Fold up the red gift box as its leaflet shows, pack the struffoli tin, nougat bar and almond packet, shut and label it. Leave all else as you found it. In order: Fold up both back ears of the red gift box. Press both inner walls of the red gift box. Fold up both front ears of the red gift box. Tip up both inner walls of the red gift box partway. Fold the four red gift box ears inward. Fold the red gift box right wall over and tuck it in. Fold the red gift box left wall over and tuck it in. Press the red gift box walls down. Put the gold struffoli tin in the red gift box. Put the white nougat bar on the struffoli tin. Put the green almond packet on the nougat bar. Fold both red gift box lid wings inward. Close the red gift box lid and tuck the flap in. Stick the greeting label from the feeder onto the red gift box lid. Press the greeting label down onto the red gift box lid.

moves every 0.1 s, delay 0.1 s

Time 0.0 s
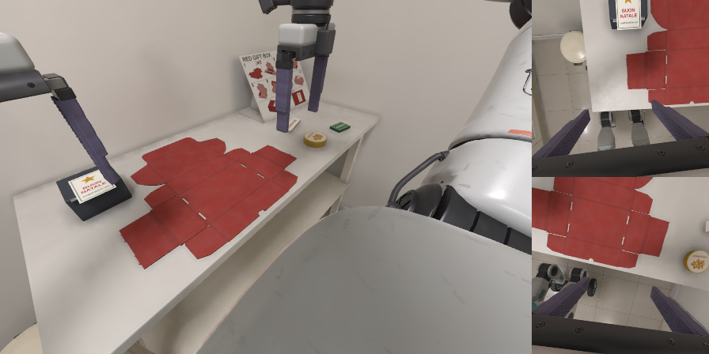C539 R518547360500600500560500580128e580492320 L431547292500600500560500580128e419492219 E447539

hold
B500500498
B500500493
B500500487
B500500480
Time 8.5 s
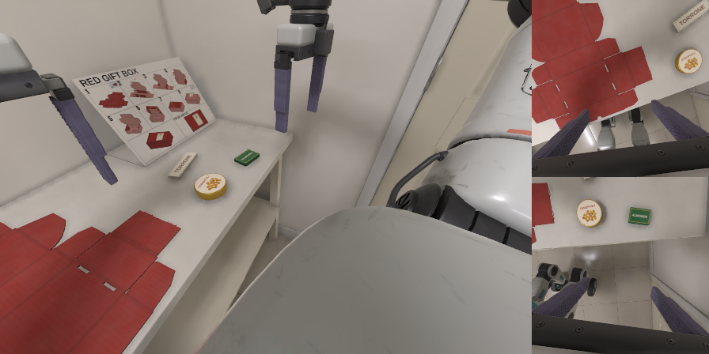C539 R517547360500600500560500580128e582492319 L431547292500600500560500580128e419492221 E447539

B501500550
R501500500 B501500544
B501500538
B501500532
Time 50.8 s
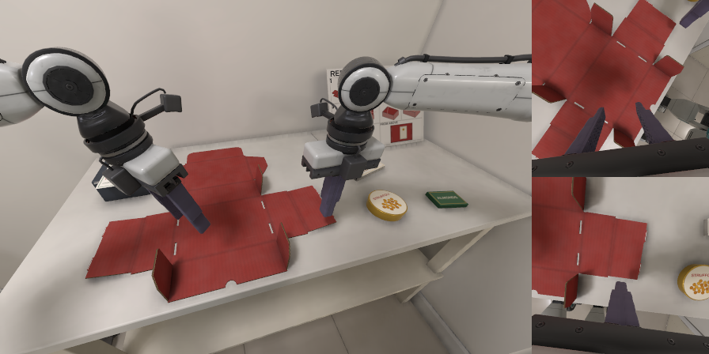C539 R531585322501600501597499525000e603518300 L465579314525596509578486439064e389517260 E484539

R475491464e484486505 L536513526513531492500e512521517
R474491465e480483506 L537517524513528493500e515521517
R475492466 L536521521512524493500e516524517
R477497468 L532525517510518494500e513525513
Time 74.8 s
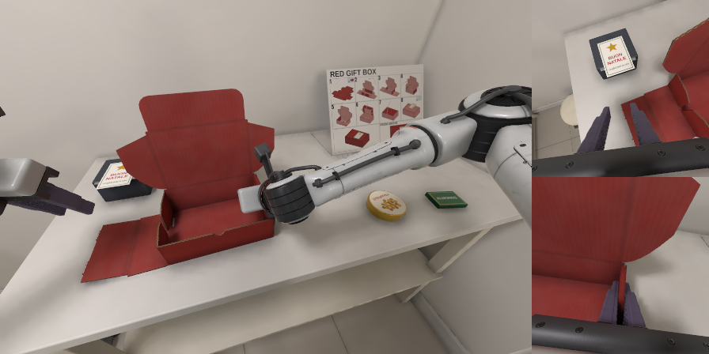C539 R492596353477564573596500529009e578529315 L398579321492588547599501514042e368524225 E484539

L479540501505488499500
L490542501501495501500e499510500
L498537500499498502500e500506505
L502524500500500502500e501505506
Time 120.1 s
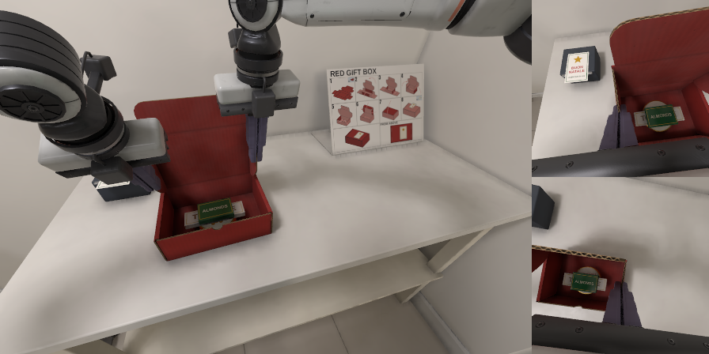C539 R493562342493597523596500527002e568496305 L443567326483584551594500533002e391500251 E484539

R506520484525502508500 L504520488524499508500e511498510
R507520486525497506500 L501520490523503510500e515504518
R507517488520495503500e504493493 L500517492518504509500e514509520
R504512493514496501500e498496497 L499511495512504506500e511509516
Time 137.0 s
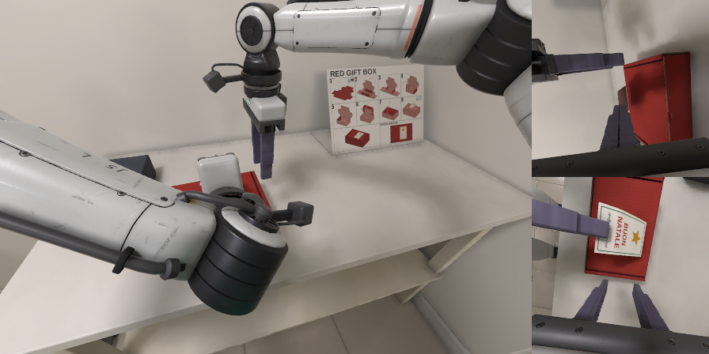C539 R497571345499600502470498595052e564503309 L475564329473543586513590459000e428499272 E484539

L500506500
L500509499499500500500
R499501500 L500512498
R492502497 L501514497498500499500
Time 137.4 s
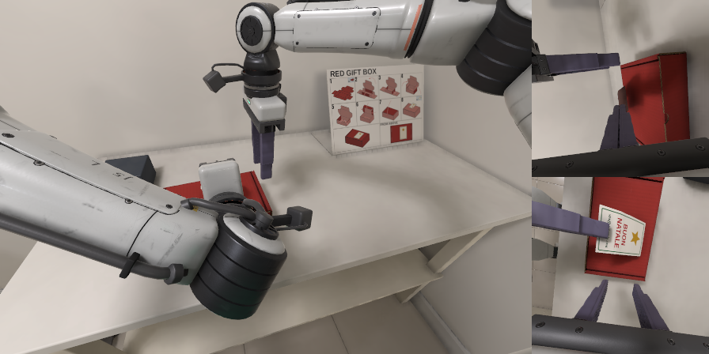C539 R497571345499600502470498595052e564503309 L475567328473544586513590458000e428500273 E484539

R482504494 L501515496498500499500
R470507491 L501514496498500499500
R461510488e467503500 L501514495498500499500
R458511487e464503498 L501514495497500499500
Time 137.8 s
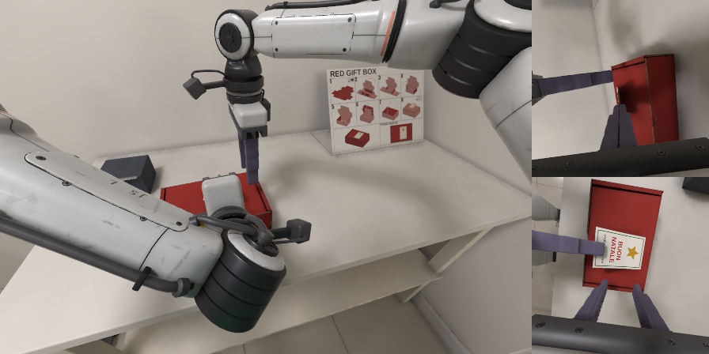C539 R487573342500600502470498595052e557504310 L475574327474546585514589456000e429503275 E484539

R461512488e466506498 L501513496497500499500
R473515491e477508500 L502510498
R486517495e489507501 L501507499498500500500
R494515498 L501503499
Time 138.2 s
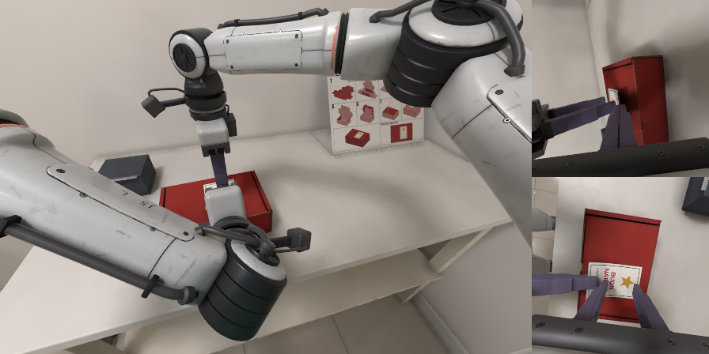C539 R473579338500600502470498595052e543507310 L476579325474549583515587453000e430506277 E484539

R498512500 L500501499
R500509501
R500508501
hold
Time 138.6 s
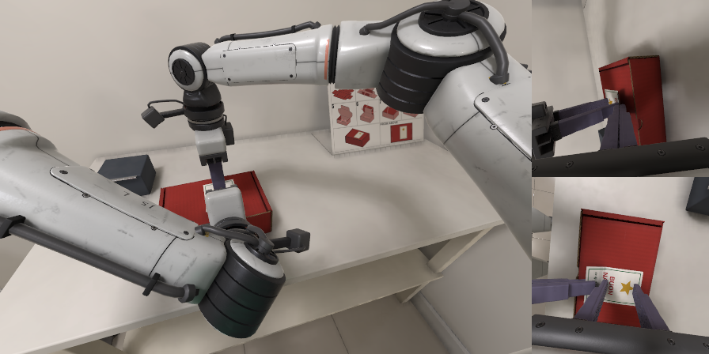C539 R472582337500600501470499595052e542509310 L476580325474551582516586451000e429506277 E484539

hold
L501495500501500501511
L501494500
hold
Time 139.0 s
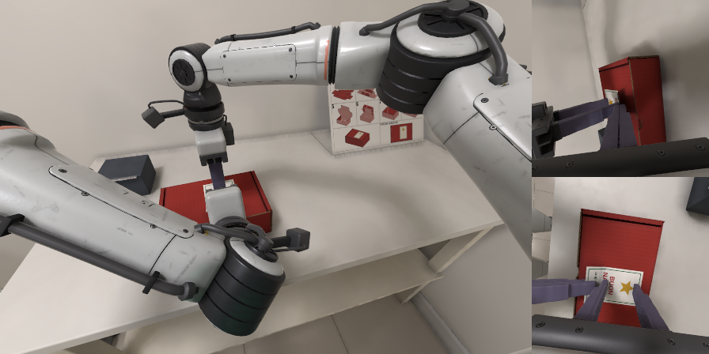C539 R472582337500600501470499595052e542509310 L476580325474552582516586451000e429506277 E484539

L500494500502500500500
L500493498500500500500
L499495494496500499500e496492495
L495493491493500498500
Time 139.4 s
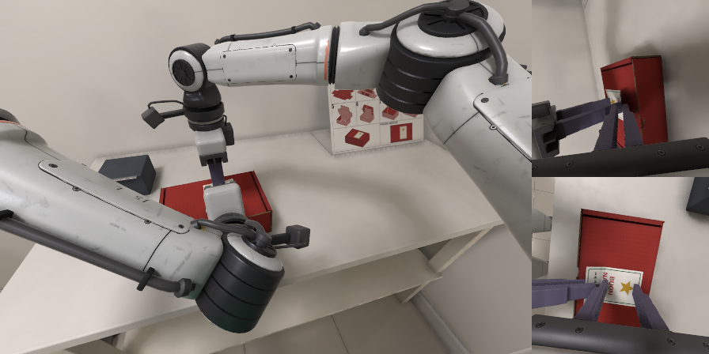C539 R471582338500600501470499595052e542509310 L476578325475553581516585450011e428506277 E484539

L490492490490500497500
L480488489489500497500
L470484489490500497500
L460484490491500497500
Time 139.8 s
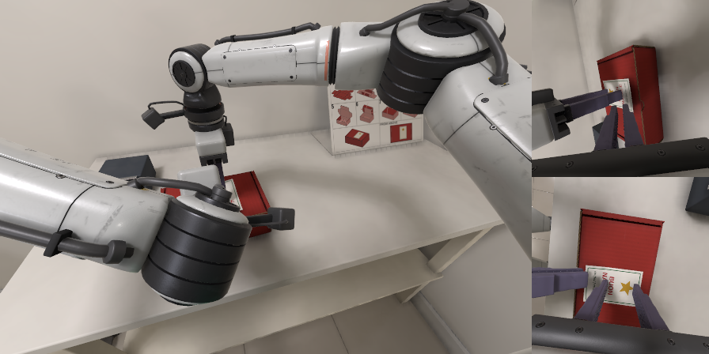C539 R471583338499600502470498595051e542509311 L469573320477565573519576438011e418502271 E484539

L453484492491500497500
R501502501 L449486495492500498500
R501498500 L448488496494499498500e453506457
R502493498 L450490497495499498500e460508457
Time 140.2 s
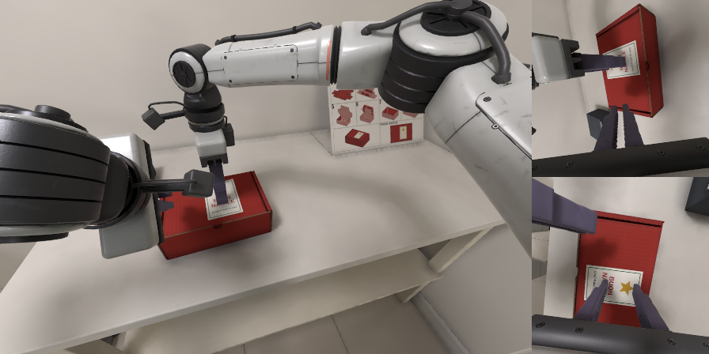C539 R472583338499600502470498595052e542509310 L449567317480574564522567429011e394501256 E484539

R503490494 L454490497495500499500
R504493487 L465493498496500500500
R505499483 L477495499498499500500
R505506488 L489498500499499500500
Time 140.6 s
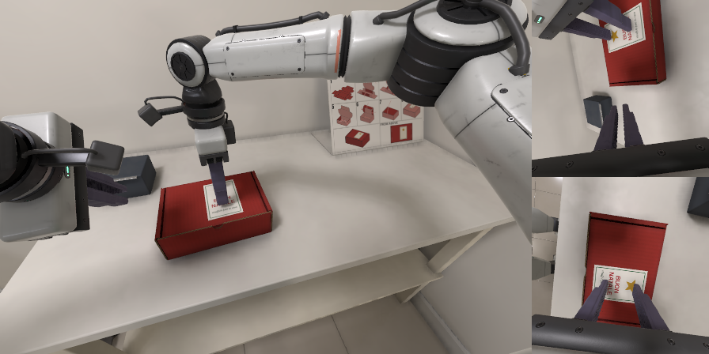C539 R473580333499600502470498595052e544506310 L431563315482579559524562425011e379506239 E484539

R502510494 L497499500
R501511498
R500508500
R500506500
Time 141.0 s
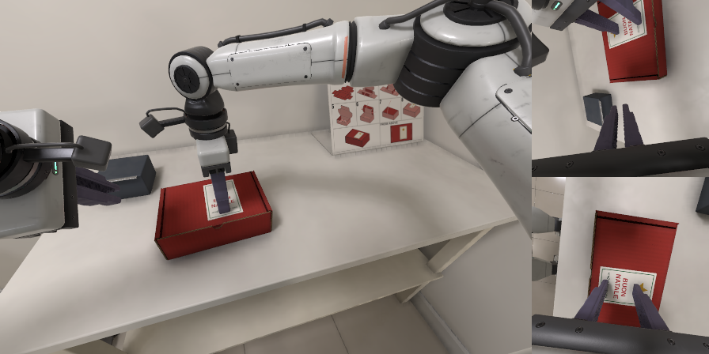C539 R474583331499600502470498595052e546507310 L429563315482579559524562425011e377507237 E484539

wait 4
L499501501
hold
hold
L500500501
hold
R500505500 L500500501500500500540
R500502500e499498499 L500500501500500500540
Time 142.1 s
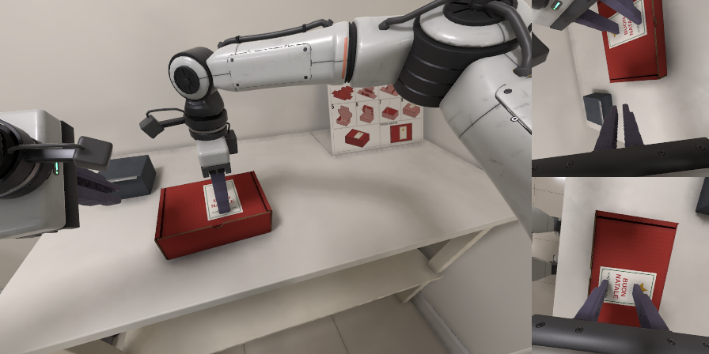C539 R474583331499600503470497595052e546507311 L429563315482579559524562425011e377507237 E484539

R502498501 L500500501500500500540
R507490502 L500500500500500500540
R515482504 L500500500500500500540
R526478507 L500500500500500500525
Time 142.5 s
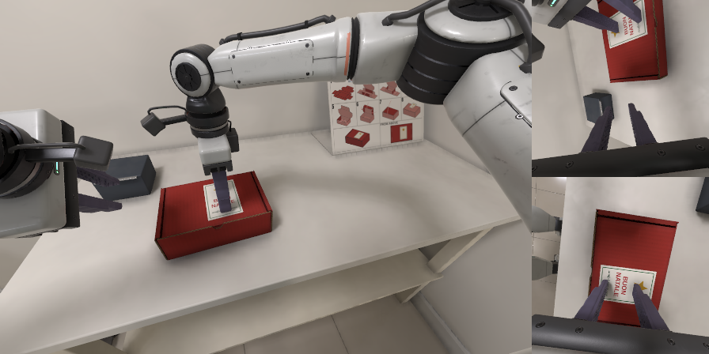C539 R475581331500600502470498595052e548506310 L429563315482579559524562425045e378507237 E484539

R535477509e532490497
R543478511e538490495
R549479512e541493494
R551479513e541496492
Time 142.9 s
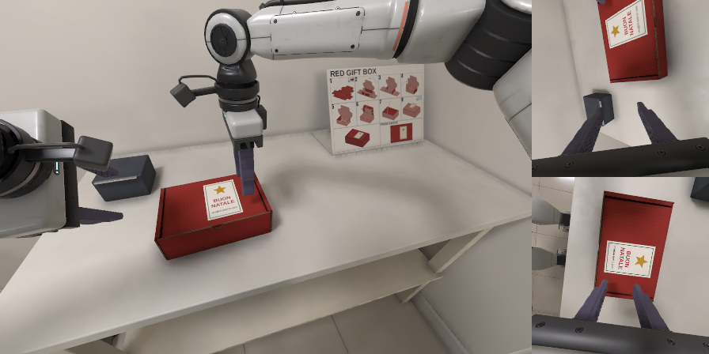C539 R490571335499600502470498595052e561501309 L429563316482579559524562425070e377507237 E484539

R550479513e538497491
R545481511e532499491
R538485510e526500492
R528490507e517500494
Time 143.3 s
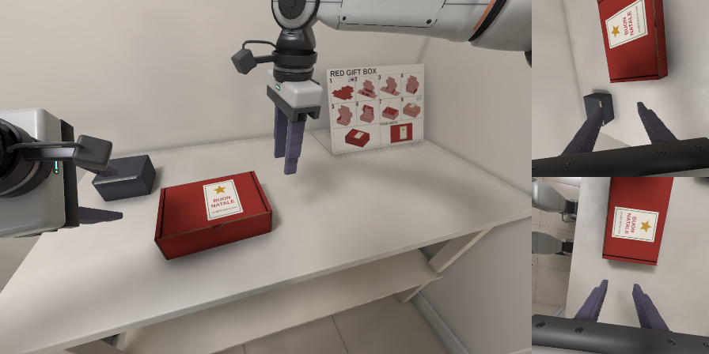C539 R511562341499600502470498595052e579500305 L429563316482579559524562425070e377507237 E484539

R517493505
R508497502
R502499501
hold
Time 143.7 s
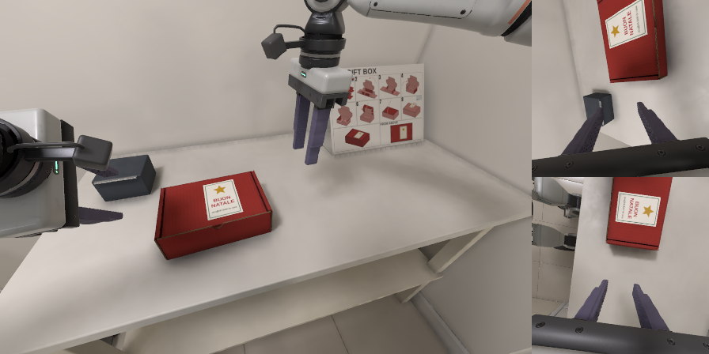C539 R520559343499600502470498595052e584500303 L429563316482579559524562425070e377507237 E484539

hold
hold
hold
L500500499
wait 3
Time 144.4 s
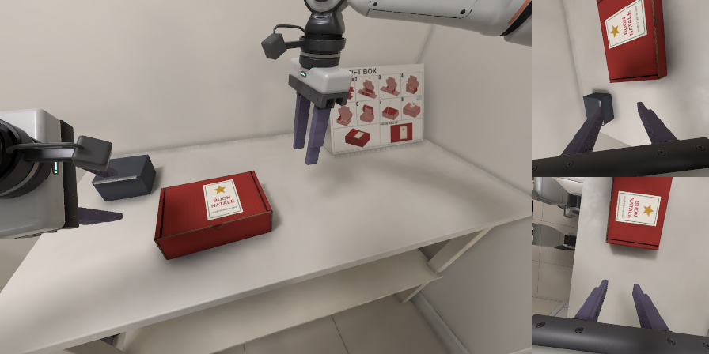C539 R520559343499600502470498595052e584500303 L429563315482579559524562425070e377507237 E484539

hold
hold
hold
hold
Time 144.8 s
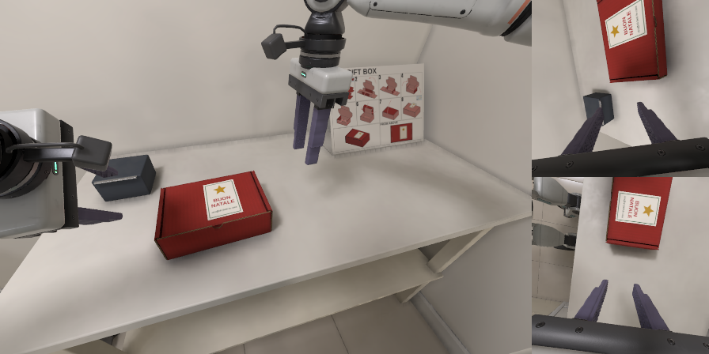C539 R520559343499600502470498595052e584500303 L429563315482579559524562425070e377507237 E484539

hold
hold
hold
hold
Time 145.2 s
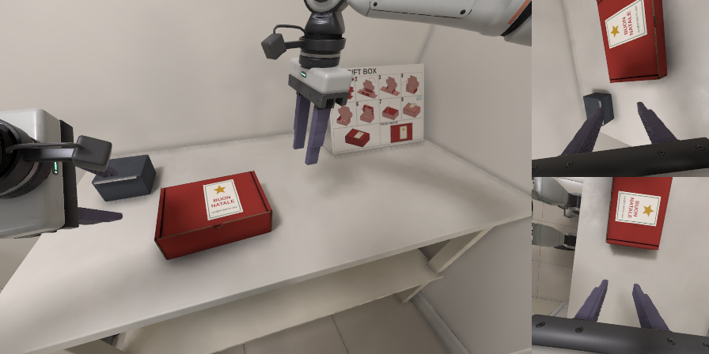C539 R520559343499600502470498595052e584500303 L429563315482579559524562425070e377507237 E484539

done
